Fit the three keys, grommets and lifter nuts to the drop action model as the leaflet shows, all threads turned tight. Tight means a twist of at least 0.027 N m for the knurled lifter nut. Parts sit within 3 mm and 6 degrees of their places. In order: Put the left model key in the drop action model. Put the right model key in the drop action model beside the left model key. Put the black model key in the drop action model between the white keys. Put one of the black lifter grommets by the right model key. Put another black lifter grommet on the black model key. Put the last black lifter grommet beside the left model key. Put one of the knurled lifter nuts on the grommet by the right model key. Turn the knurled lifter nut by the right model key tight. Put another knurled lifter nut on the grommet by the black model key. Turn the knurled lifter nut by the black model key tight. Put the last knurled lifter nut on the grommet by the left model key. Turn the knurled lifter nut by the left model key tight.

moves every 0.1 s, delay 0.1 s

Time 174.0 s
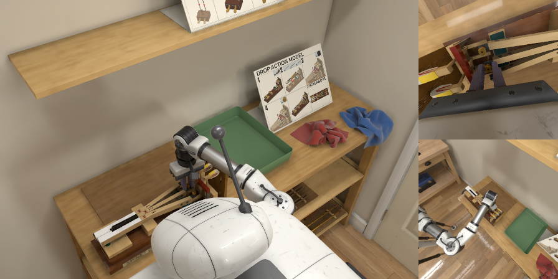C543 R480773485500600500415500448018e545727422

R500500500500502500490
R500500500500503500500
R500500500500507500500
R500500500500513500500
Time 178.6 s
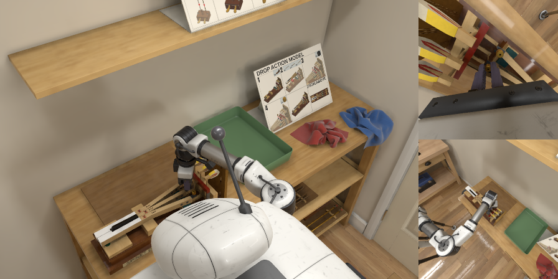C543 R480773485500600501489501401013e545713421

hold
hold
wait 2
R500492500
R500484500
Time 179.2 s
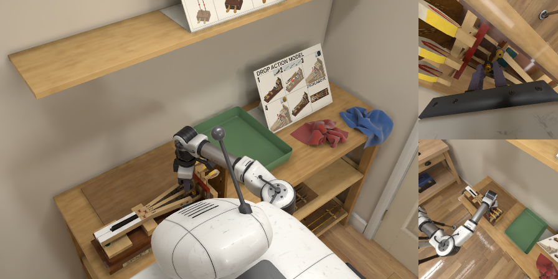C543 R480773485500600501489501401022e545713421

R499478501500500499500
R498478502499499497500
R493480506499498494500
R488485510499497490500
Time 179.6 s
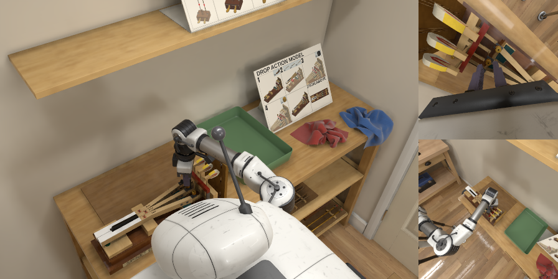C543 R479765485501600501489501401022e543709421

R484490515499496486500
R483493520499495483500
R487499525499494482500
R491505528500494482500
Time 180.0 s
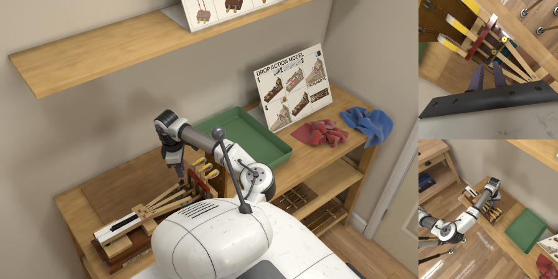C543 R473760491519598499495500400022e528703429

R495511531500494482500
R498514532501494481500
R500520532501493481500
R502524531502493482500
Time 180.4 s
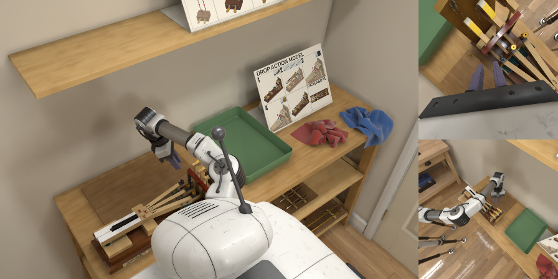C543 R471764503543590501503500400022e508705437

R505532528502493482500
R507538525503493483500
R508542521503493484500
R508541518503494485500
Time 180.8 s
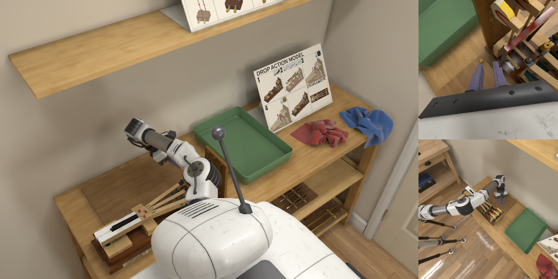C543 R473775515564576507512499401022e492715442

R508535513502495489500
R508528509501497494500
R509521505501498497500
R507517502
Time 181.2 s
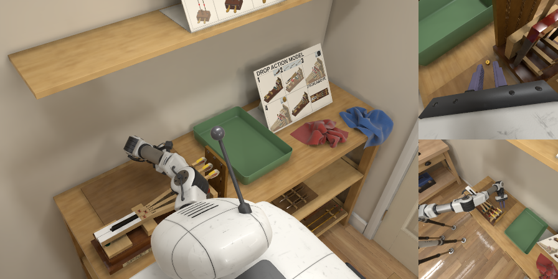C543 R476789521575565513518499402022e484726443

R504510501
hold
hold
hold
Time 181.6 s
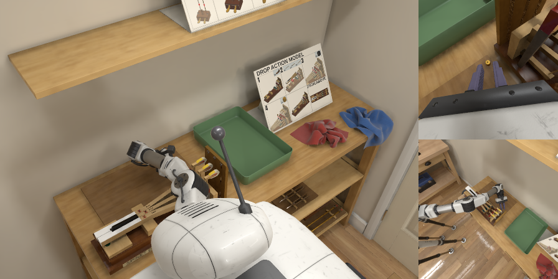C543 R478794521575564514519500402022e484728443

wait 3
R505505501500500500504
R510509503
R514513505
R514514505
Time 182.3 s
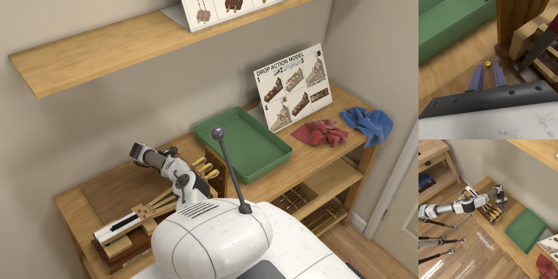C543 R480796522575564515519500402022e485729443

R513514503
R510511502
R505506501
hold
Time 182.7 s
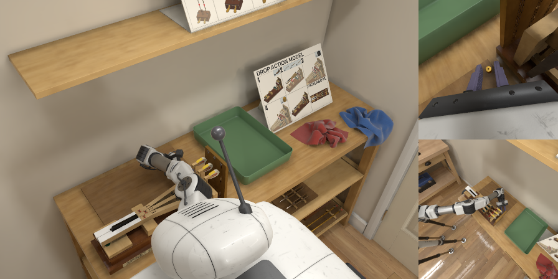C543 R485801523575564514519500402026e487733444

hold
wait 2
R500500500500500500482
hold
hold
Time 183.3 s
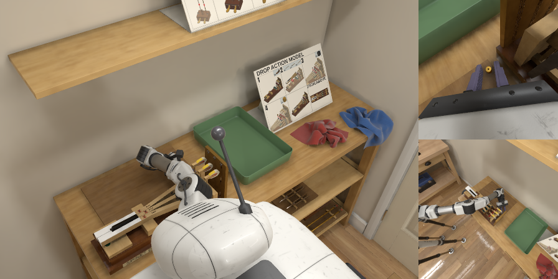C543 R485801523575564515519500402023e487733444

hold
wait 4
R500492500
R500483500
R499475500500499500500
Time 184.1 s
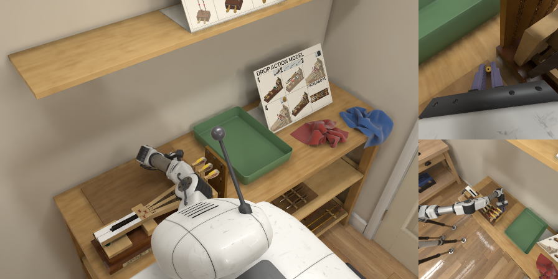C543 R485800523576564515519500402012e487732444

R497471499500497500500
R492468497500492500500
R488467495499487500500
R485467493499484500500
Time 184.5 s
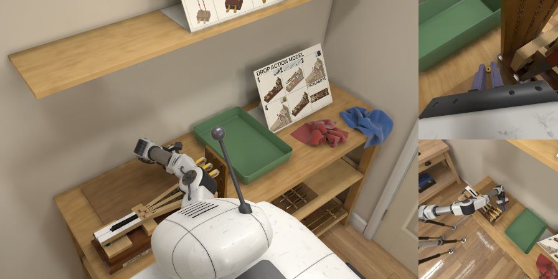C543 R483789523575564519525500403012e491723443

R483468493500482500500
R483471492500481500500
R484474490500481501500
R486477488500481501500e526478489
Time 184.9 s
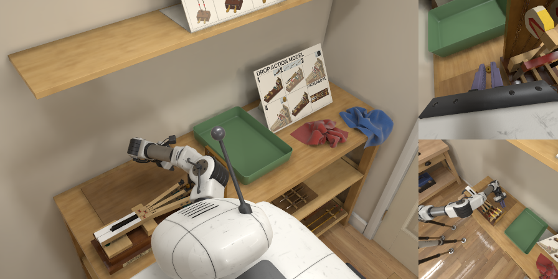C543 R477776520568563537548500412012e499708440

R487480486500481501500e531488490
R490484483499481500500e533493490
R491487481499481500500e534496489
R493489480500481501500e535499488
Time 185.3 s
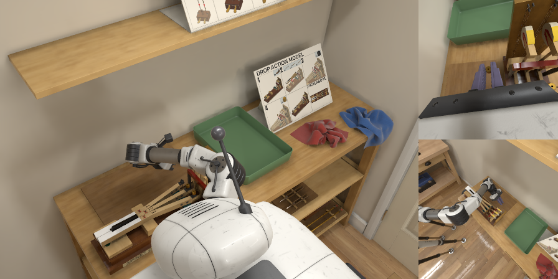C543 R472768515556564552568500427012e511702435

R494491479500481501500e535502487
R496492479500481501500e537505485
R497492478500481500500e537508484
R500493479500481500500e537504481
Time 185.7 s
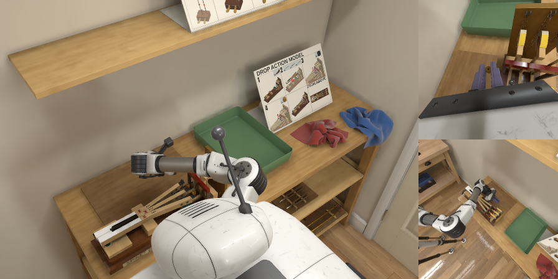C543 R469764505538564567587500451012e526702430

R504494481500481500500e538506478
R509494485500482501500e541511475
R512494488500483501500e538510473
R512496491500486500500e531505475
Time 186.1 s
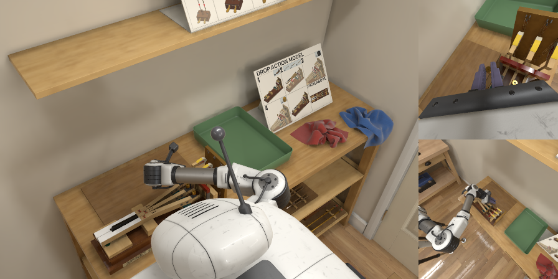C543 R470761497519564574597500476012e542705421

R509500493500489500500e522503480
R505508496500494500500e513505489
R503515498500497500500e506509497
R501519499e503509501
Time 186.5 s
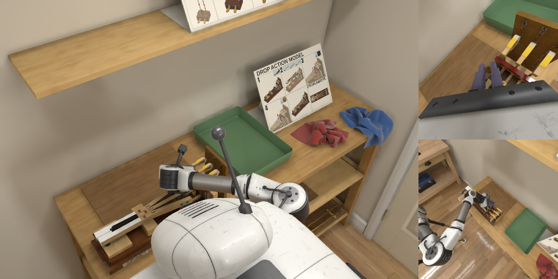C543 R474761494506564576600500492012e551707412

R500517500
R499510500
hold
hold
